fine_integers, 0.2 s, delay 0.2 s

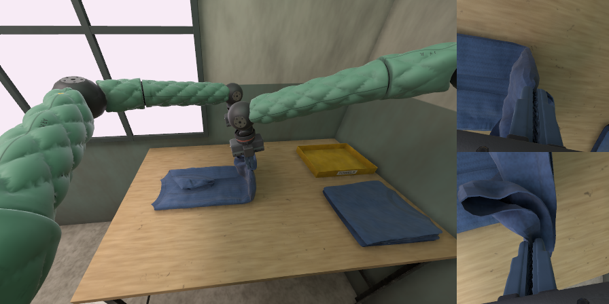R 643 -3 224, 5 -19 -98, 23 -95 20, 3. L 866 52 225, 5 -20 -98, 23 -95 20, 3. Base. Head 8 35. Camera 153 13 633, 81 11 -58, 14 -99 0
64323,-255,22353,29236,3452,368,298,86637,5198,22477,29175,3511,429,323,0,0,0,1377,6105

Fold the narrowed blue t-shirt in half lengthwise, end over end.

62701,4948,25571,28580,3393,452,597,85683,10469,25544,28531,3396,474,543,5,7,3,1370,6104
